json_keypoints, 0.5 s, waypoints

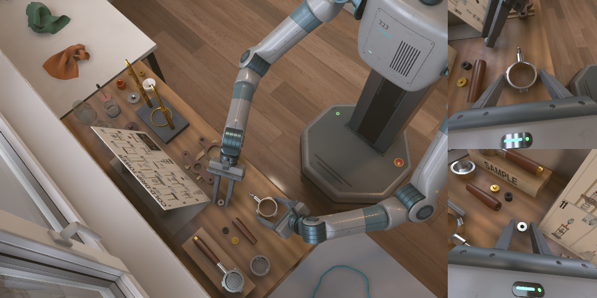R 774 -128 759, 62 34 -71, 48 -88 0, 38. L 663 14 760, 6 -69 -72, -100 -9 0, 90. Base. Camera 933 271 2148, -20 -36 -91, -74 66 -10
{"right": {"points": [699.5, -169.0, 844.5, 759.8, -103.0, 759.4, 787.6, -153.9, 759.4]}, "left": {"points": [655.3, 96.2, 846.6, 607.9, 8.8, 759.8, 717.4, 18.4, 759.9]}, "base": [0.0, 0.0, 0.000]}

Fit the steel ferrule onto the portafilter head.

{"right": {"points": [699.2, -169.0, 844.9, 768.7, -119.6, 759.9, 778.2, -137.2, 759.9]}, "left": {"points": [654.9, 95.6, 846.3, 621.8, 9.5, 759.6, 702.4, 16.5, 759.6]}}
